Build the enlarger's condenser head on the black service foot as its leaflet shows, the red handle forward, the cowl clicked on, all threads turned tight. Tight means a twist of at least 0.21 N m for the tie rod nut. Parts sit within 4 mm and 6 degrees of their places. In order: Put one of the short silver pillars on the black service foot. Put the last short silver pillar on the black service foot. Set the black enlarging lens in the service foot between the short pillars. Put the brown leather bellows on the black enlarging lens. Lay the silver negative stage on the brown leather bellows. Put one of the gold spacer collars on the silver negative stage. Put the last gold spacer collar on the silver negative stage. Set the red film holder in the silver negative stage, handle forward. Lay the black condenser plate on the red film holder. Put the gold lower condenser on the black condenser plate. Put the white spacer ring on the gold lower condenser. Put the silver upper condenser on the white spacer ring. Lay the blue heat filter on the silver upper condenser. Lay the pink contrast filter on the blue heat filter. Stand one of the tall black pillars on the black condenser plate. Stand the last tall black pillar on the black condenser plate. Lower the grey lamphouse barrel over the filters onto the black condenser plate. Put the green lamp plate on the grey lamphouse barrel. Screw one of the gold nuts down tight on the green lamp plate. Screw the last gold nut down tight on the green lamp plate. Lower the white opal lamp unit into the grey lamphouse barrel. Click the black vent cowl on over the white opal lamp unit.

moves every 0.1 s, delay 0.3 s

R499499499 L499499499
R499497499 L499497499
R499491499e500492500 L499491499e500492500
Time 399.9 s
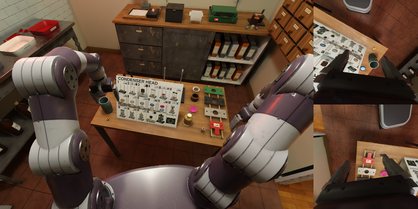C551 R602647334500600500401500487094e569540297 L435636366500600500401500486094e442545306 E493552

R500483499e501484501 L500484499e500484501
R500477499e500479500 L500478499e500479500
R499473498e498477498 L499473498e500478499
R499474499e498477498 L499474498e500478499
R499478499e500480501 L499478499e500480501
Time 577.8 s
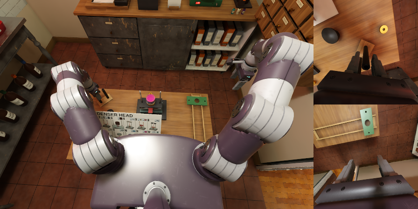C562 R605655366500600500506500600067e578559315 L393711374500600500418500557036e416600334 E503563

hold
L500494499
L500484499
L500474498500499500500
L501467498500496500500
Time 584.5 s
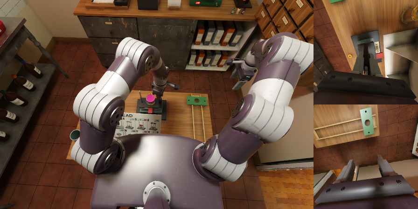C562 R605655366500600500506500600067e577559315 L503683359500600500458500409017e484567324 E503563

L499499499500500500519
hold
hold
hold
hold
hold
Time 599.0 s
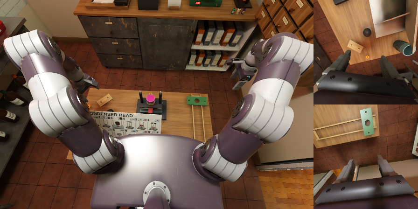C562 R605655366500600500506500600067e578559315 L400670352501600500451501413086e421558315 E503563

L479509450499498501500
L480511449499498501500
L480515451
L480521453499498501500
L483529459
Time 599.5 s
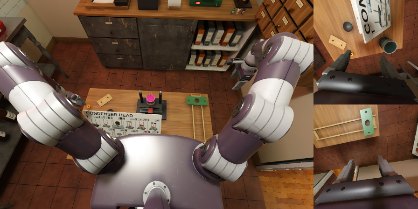C562 R605655366500600500506500600067e578559316 L386676326501600501455501411086e411557302 E503563

L487535467
L492533479500499501500
L496526489
L499514495
hold
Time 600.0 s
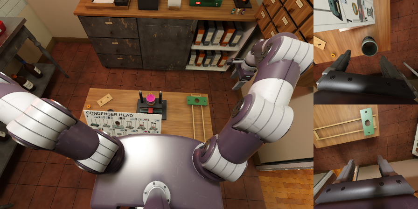C562 R605655367500600500506500600067e578560316 L378689307501600500457500410086e400566295 E503563

L501500499
hold
L501501499
L502507500
L502514501500499500500
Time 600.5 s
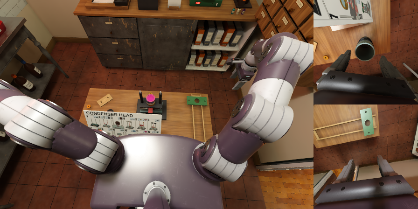C562 R605655367500600500506500600067e578560316 L377696304500600500457500410086e397572295 E503563

L502518500
L501518500500500500500
L501517499
L501514499
L500507499
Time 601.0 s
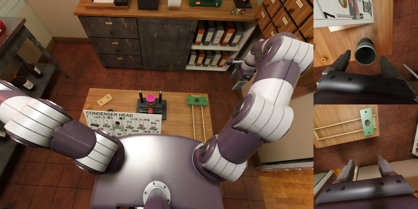C562 R605655367500600500506500600067e578560316 L378703304500600500458500409086e395579296 E503563

hold
L501499499
hold
hold
hold
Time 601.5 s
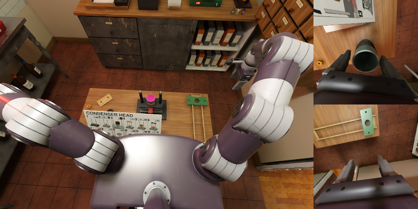C562 R605655367500600500506500600067e578559316 L378708304500600500458500409086e394583297 E503563

hold
L501500499
hold
L501499499
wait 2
L500499499500500500460
L500499499500500500460
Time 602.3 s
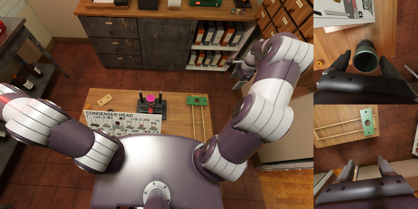C562 R605655367500600500506500600067e578560316 L378708304500600500458500409086e394583297 E503563

L501499500500500500460
L501499500500500500490
L501494502500500500490
L503484507500500500490
L506476517
L510470530
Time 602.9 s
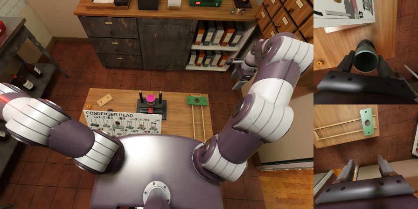C562 R605655367500600500506500600067e578560316 L378708305500600500458500409066e394583297 E503563

L513468538
L513467541
L514468541
L516468540501501499500
L518469539
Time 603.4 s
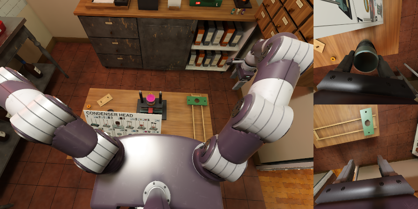C562 R605655367500600500506500600067e578560316 L382695317499600499458499409066e402572304 E503563

L522471536501501500500
L526474530501502500500
L528477523
L531478517500501499500
L533479511
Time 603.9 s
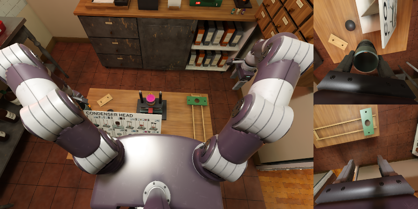C562 R605655366500600500506500600067e578559316 L392678340499600499457499410066e418560313 E503563

L535479506
L536479502
L539479500
L544477500
L547475500500499499500
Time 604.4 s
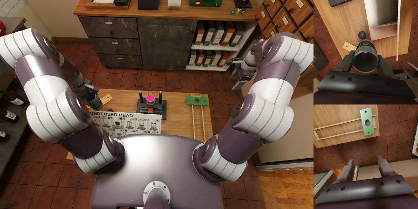C562 R605655366500600500506500600067e578559315 L408668348499600499455499410066e428553313 E503563

L548474499
L548474499
L548474499
L548474500500499499500
L548474500
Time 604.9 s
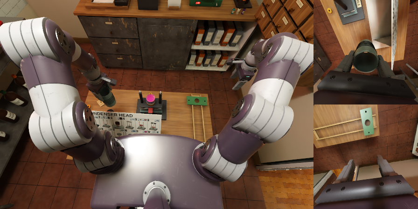C562 R605655366500600500506500600067e577559315 L435654348499600500456499410066e446541305 E503563

L548476502
L549478505
L546482509500499498500
L540487512
L533492513
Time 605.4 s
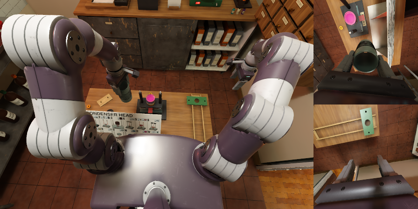C562 R605655366500600500506500600067e577559316 L461641350499600500457499410066e457536298 E503563

L526497512
L521501511
L518504509
L516509507
L513514506
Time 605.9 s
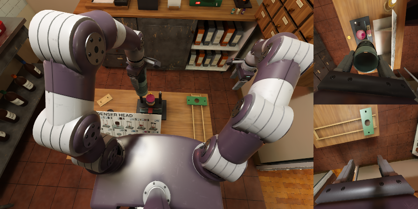C562 R605655366500600500506500600067e577559315 L480636356500600499458499409066e464538303 E503563

L509518504
L505520501
L503520500
L501520499
L500520498
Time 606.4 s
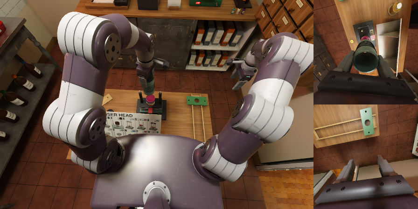C562 R605655366500600500506500600067e577559315 L487644360500600500458500409066e469543309 E503563

L500520497
L499514498
L499505499
hold
hold
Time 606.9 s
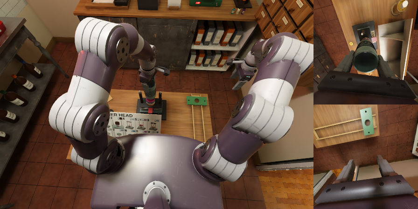C562 R605655366500600500506500600067e577559315 L489655360500600500458500409066e471548314 E503563

hold
hold
L498499499
L497499499
hold
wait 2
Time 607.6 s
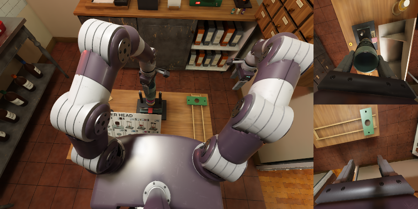C562 R605655366500600500506500600067e577559315 L488657360500600500458500409066e471549314 E503563

L499504498
L499509498500500501500
L499509499
L499507499
L499506499
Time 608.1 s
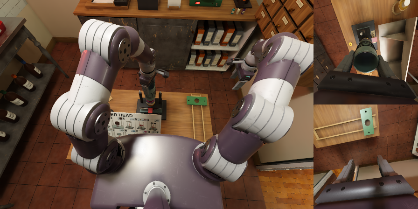C562 R605655366500600500506500600067e577559315 L488659360500600500458500409066e471550315 E503563

L499505499
L499505499
L499505498
hold
L499499499
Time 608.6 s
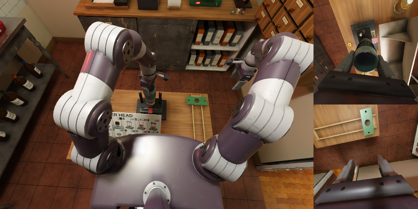C562 R605655366500600500506500600067e577559315 L488663360499600500458499409066e472552317 E503563

hold
hold
L499508499
L499517499
L498520499
L498519499
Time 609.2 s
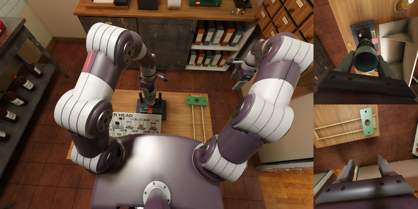C562 R605655366500600500506500600067e577559315 L488665360499600500458500409066e472553318 E503563

L499517499
L499514499
L499511499
L499507499
L499503499
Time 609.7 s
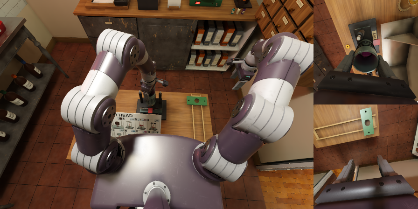C562 R605655366500600500506500600067e577559315 L488677359499600500458499409066e474561323 E503563

hold
hold
hold
L499501499500500500511
hold
hold
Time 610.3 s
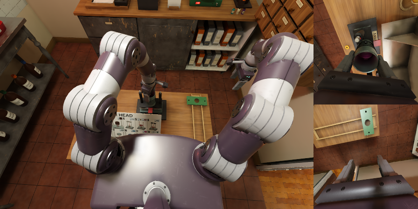C562 R605655366500600500506500600067e577559316 L488679360499600500458499409066e475562324 E503563

L499499499
hold
hold
hold
R492511501500500500522 L498487499500499500500
